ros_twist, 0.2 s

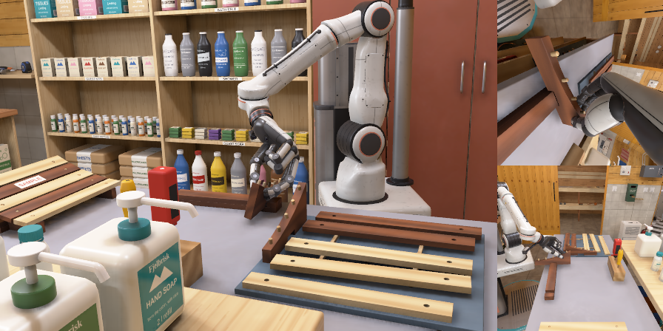R 354 -305 73, 66 -42 -62, 31 91 -28, 14, tips 21 48 176, 33 83 178, 8 82 178, -15 61 79, -31 60 72. Base. Camera 1628 -311 483, -96 -2 -26, -1 100 -4

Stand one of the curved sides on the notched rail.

twist: {linear: {x: 0.010, y: 0.008, z: -0.008}, angular: {x: 0.07, y: 0.05, z: 0.00}}
gripper: {position: 0.001}
thumb: {thumb_x: 0.000, thumb_y: 0.000, thumb_z: 0.000}
index: {index_x: 0.000, index_y: 0.000, index_z: 0.000}
middle: {middle_x: 0.000, middle_y: 0.000, middle_z: 0.000}
ring: {ring_x: 0.000, ring_y: 0.000, ring_z: 0.000}
little: {little_x: 0.000, little_y: 0.000, little_z: 0.000}
cmd_vel: {linear: {x: 0.000, y: 0.000}, angular: {z: 0.00}}
